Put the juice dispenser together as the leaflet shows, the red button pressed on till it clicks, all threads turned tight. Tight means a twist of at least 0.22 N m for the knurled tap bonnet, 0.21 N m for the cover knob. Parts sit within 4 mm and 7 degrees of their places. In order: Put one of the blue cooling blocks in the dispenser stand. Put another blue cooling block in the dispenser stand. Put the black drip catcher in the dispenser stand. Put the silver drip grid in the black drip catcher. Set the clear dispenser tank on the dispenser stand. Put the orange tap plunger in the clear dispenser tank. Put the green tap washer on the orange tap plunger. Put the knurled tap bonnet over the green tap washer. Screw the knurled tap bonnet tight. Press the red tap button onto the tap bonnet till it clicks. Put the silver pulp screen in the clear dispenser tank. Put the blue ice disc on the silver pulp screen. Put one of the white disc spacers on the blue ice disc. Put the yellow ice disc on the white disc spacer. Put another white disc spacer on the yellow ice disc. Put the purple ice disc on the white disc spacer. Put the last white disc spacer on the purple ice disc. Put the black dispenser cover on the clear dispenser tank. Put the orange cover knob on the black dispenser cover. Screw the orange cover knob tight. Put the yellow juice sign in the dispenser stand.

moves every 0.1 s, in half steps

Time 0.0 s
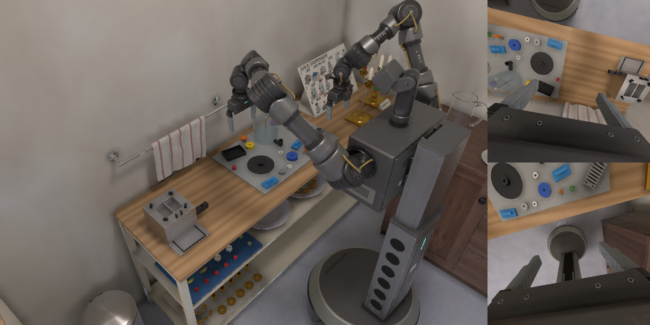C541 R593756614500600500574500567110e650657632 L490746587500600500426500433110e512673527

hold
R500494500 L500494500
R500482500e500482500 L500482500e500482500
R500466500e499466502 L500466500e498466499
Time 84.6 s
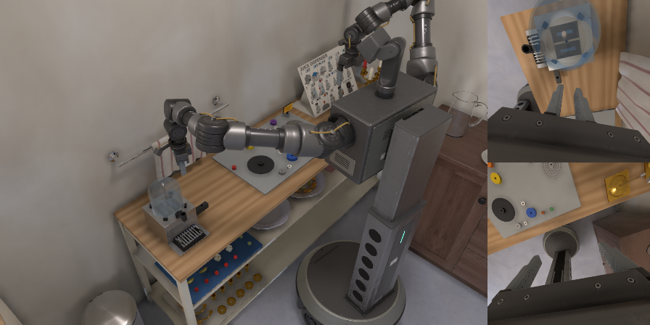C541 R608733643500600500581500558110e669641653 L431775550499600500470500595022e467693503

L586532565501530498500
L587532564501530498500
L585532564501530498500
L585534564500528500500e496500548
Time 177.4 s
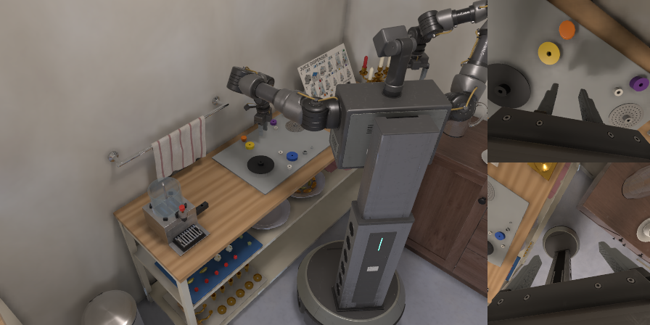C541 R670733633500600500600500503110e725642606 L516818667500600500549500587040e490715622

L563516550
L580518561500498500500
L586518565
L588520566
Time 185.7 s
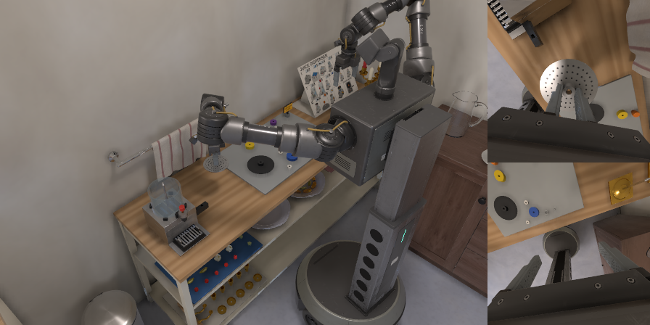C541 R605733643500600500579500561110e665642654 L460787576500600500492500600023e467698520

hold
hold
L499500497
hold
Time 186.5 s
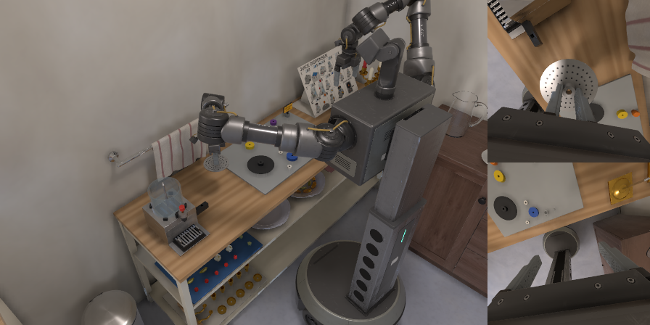C541 R605733643500600500579500561110e666642654 L459787576500600500492500600023e467698519

L455472441500502500500e503476449
L444466429e505474446
L440460424500502500500e507478440
L439460423500502500500
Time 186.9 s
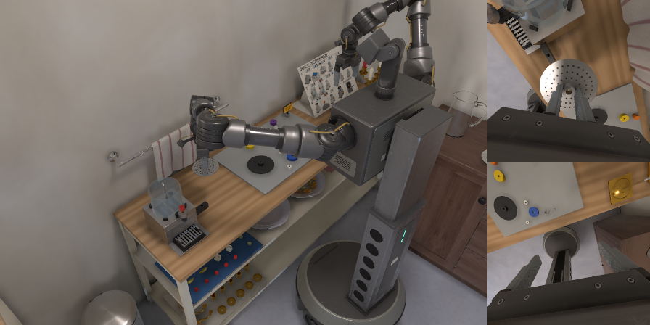C541 R605733643500600500579500561110e666642654 L450781564501600500493500600023e467694507

L439460423
L439462423499502502500
L439464425499504502500
L445468432
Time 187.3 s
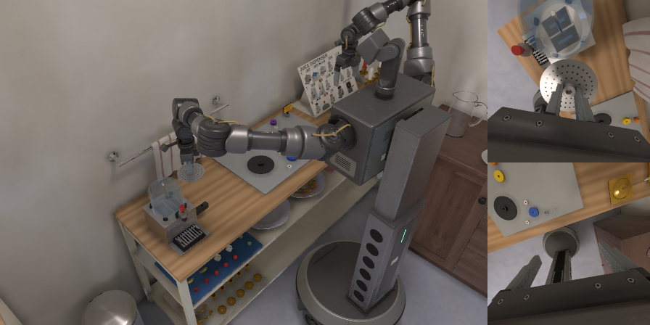C541 R605733643500600500579500561110e666642654 L435772546501600500495500600023e469693497

L456472444
L464478457
L474482471
L483488482
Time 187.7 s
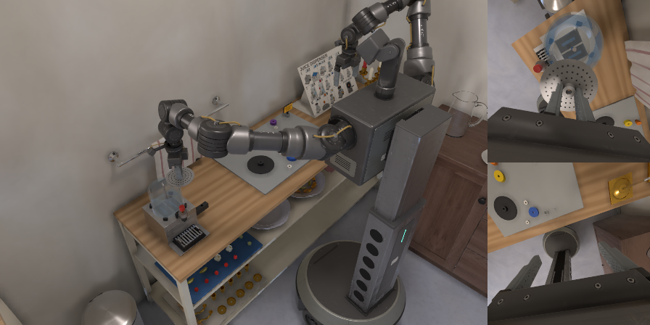C541 R605733643500600500579500561110e666642654 L427768536500600500496500600023e470691495

L492494490500502500500
L498498496500502500500
hold
hold
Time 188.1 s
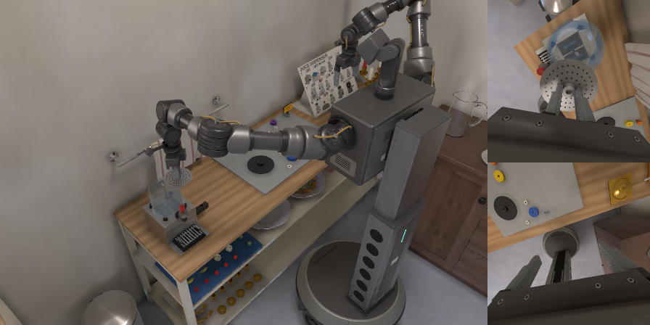C541 R605733643500600500579500561110e666642654 L426767535500600500497500600023e470690495

hold
L502498501
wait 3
L481502499
L460504499
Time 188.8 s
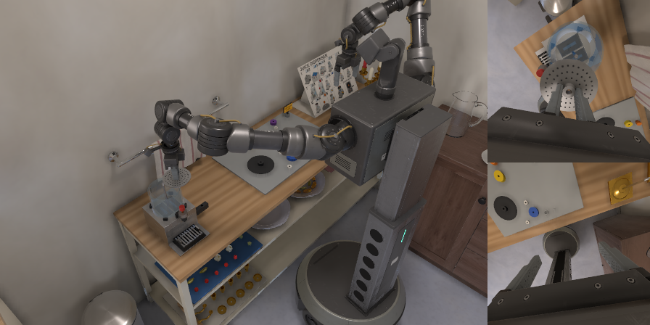C541 R605733643500600500579500561110e666642654 L423767534501600500497500600023e470690496

L445506499
L441508499
L448508499
L460506499
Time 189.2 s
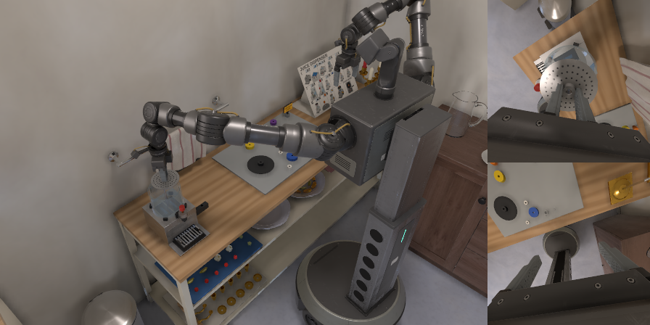C541 R605733643500600500579500561110e666642654 L412769534501600500497500600023e468692509

L477508499
L491512499
L498514499
L501514498
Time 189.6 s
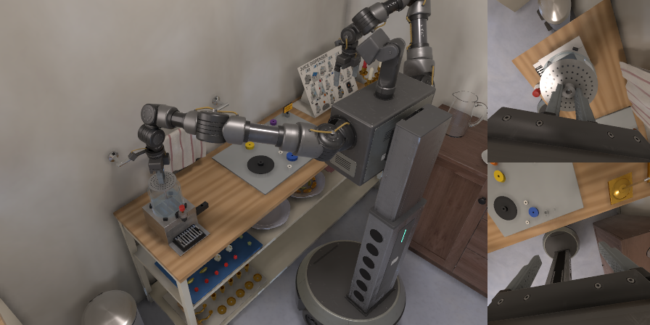C541 R605733643500600500579500561110e666642654 L410772534500600500497500600023e467694514

L503512499
L502510501
L500506500
hold
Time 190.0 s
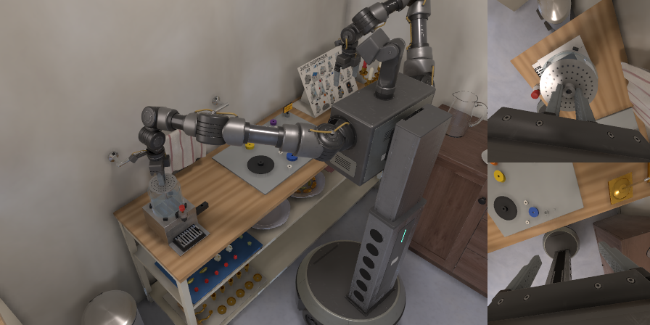C541 R605733643500600500579500561110e666642654 L410774534500600500497500600023e467695513

hold
L500518500
L500536500
L501548498
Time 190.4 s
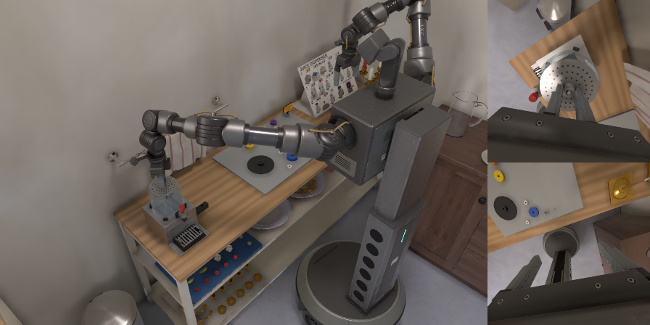C541 R605733643500600500579500561110e666642654 L410778534500600500497500600024e467697513

L500548500
L502548501
L503548499
L500546500
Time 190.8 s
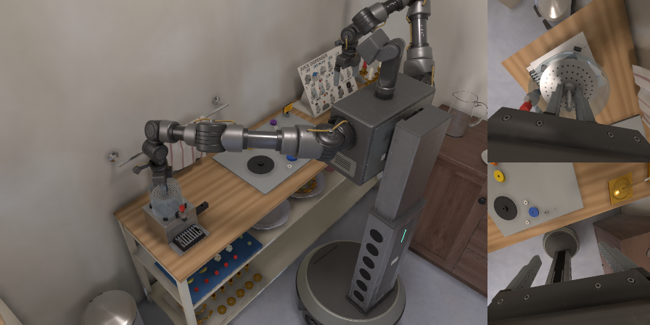C541 R605733643500600500579500561110e666642654 L410788534500600500497500600023e466703512

L500542500
L500530500
L500518500
L503508499
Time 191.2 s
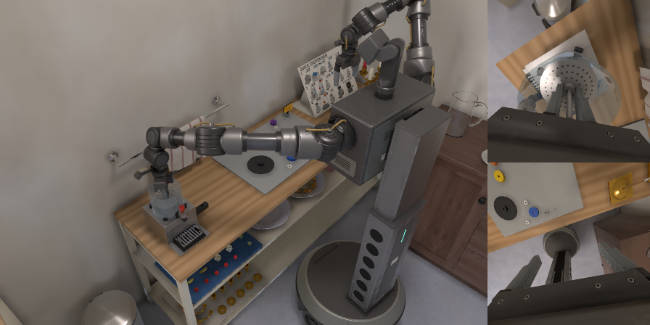C541 R605733643500600500579500561110e666642654 L410795534500600500497500600023e465707512

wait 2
L500498500
hold
L500498500500500500510
hold
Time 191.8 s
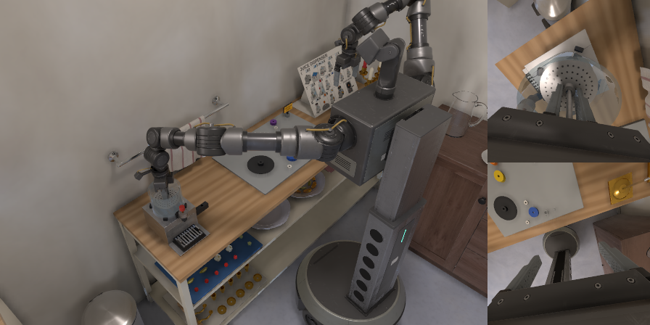C541 R605733643500600500579500561110e666642654 L410795534500600500497500600023e465707512

hold
hold
L500496500
L500476500
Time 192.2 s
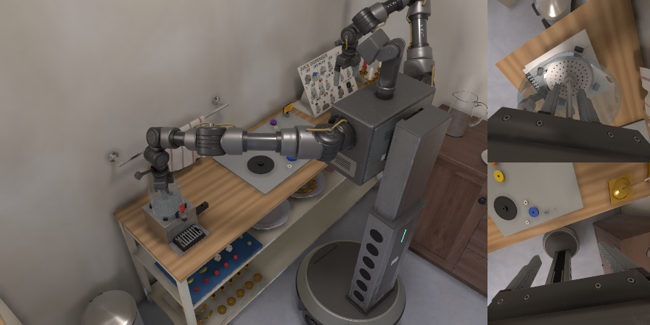C541 R605733643500600500579500561110e666642654 L410795534500600500497500600033e465707512

L500450500
L502422501
L503400502
L507390504500502500500
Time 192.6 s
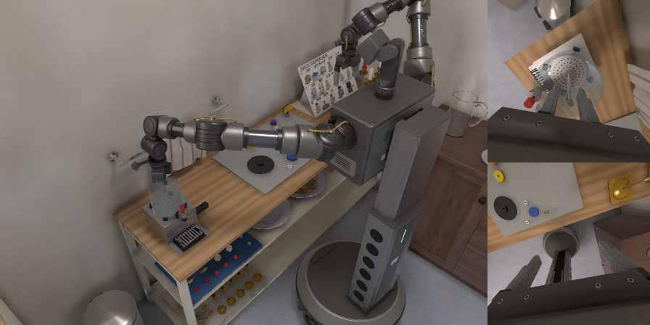C541 R605733643500600500579500561110e666642654 L410780534500600500497500600033e466699512

L517400511498506499540
L542436531498514499540
L570478550498522499539
L582514557500526500500
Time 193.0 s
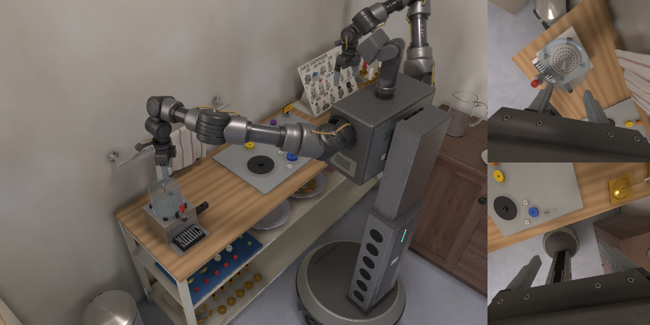C541 R605733643500600500579500561110e666642654 L416766539500600500504500600057e468690507

L584532559500526500500e501504469
L584542561501526498500e499508487
L586542562501528498500
L586544562501528498500
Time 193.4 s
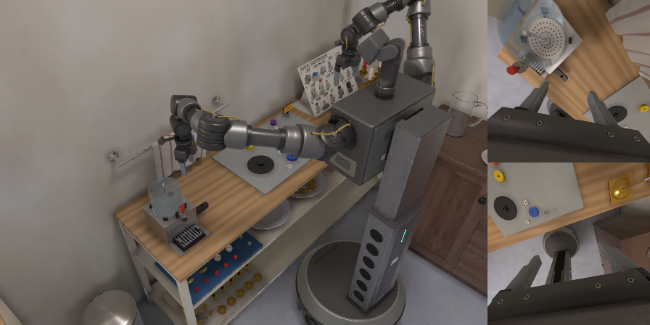C541 R605733643500600500579500561110e666642654 L436773553500600499526501597075e468692503

L586542562501526498500
L584542561501526498500
L584542561501528498500
L584542561501528498500e498504549
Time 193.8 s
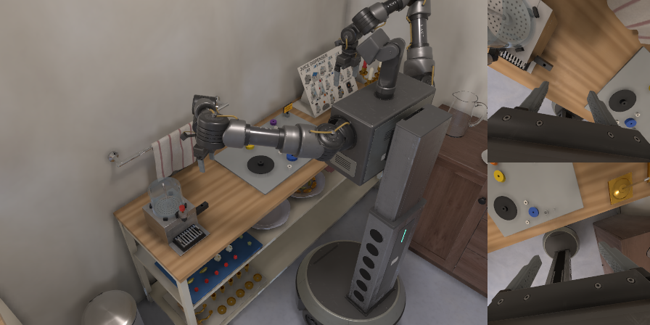C541 R605733643500600500579500561110e666642654 L454782566500600500544501590075e467695510

L586542562501526498500
L587540561501526498500
L584538561501528498500
L582540560500528500500
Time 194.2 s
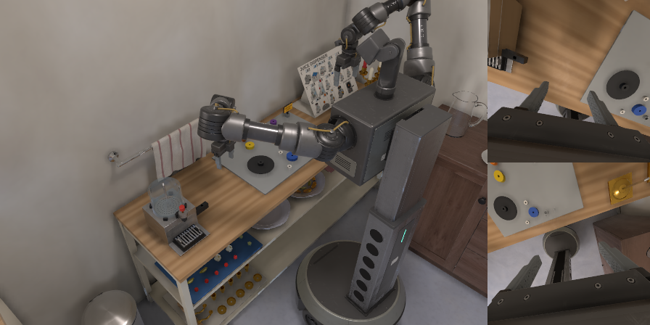C541 R605733643500600500579500561110e666642654 L472791579500600500561500579075e467697523

L582540560500526500500
L582540560501526498500e515516582
L584540561501528498500e522516589
L587540561500528500500
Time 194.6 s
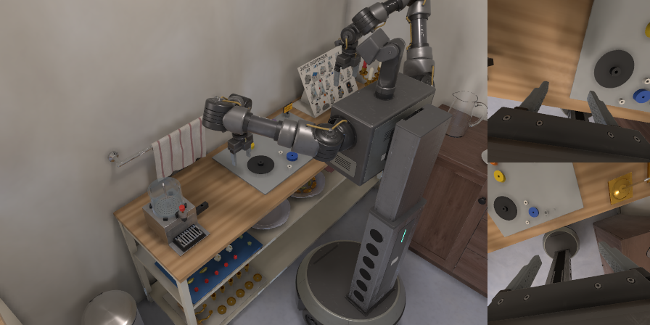C541 R605733643500600500579500561110e666642654 L489799591500600499576500565075e471700542

L585540560500526500500
L582540560501526498500
L582540560501526498500
L584540561503528499500
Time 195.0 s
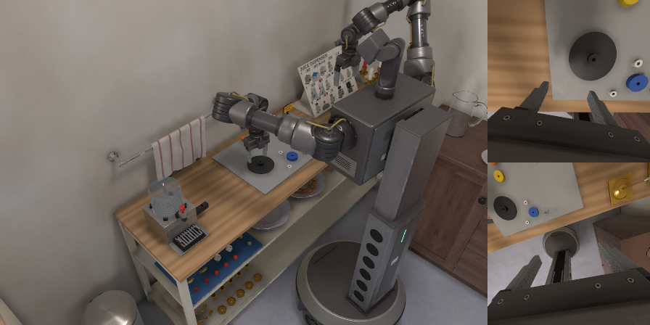C541 R605733643500600500579500561110e666642654 L507808604500600499587500550075e478707561

L584540561502528501500e556530586
L582540560500526500500e561528585
Re499498502 L584538559500526500500e566530578
L584540561501528498500e571534574
